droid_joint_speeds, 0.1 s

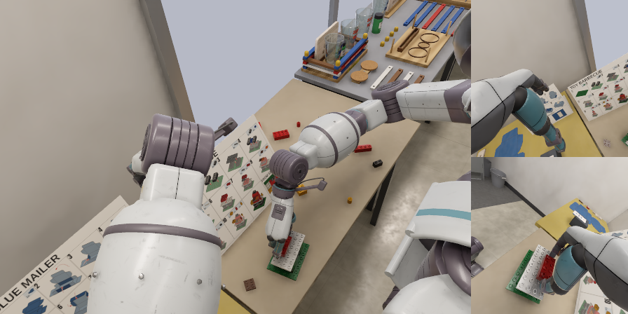R joints 62 31 -77 116 70 -62 -27, 420 109 84, -1 0 -100, -22 98 0, 41, tips 21 16 153, 21 97 154, 9 56 79. L joints 105 80 -66 134 78 -86 53, 520 328 506, 1 0 -100, -100 0 -1, 119, tips 22 14 152, 30 -130 154, 6 -130 154. Torso joints 534. Base. Camera 109 517 1052, 50 -46 -74, -76 -64 -12

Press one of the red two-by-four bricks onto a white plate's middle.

[0.01, -0.01, 0.00, 0.00, 0.01, -0.01, 0.01, 0.66, -0.001, -0.012, 0.000, 0.000, 0.023, -0.003, 0.000, 0.000, 0.000, 0.00, 0.00, 0.00, 0.00, 0.00, 0.00, 0.00, 0.00, 0.000, 0.000, 0.000, 0.000, 0.000, 0.000, 0.000, 0.000, 0.000, 0.001, 0.000, 0.000, 0.00]
